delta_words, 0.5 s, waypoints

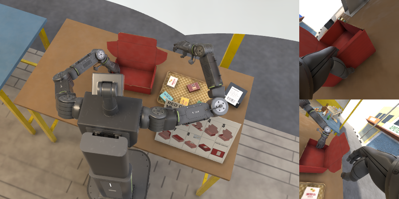R 218 1382 997, -19 97 17, -72 -25 65, 37, tips 12 14 104, 18 64 106, 3 64 105, -11 63 102, -23 66 92. L -162 1714 1047, 0 100 -3, -97 1 24, 3, tips 13 -30 103, 17 -46 105, 3 -46 105, -11 -46 102, -23 -46 91. Base. Camera 2533, 4 89 45, 100 -4 0

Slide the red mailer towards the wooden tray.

R near 1 open 1t500501500m500501500r500500500l500500500 L right 19 down 6 away 41 ccw 2 open 1t500501500i500499500m500499500r500498500l500498500 B500500500
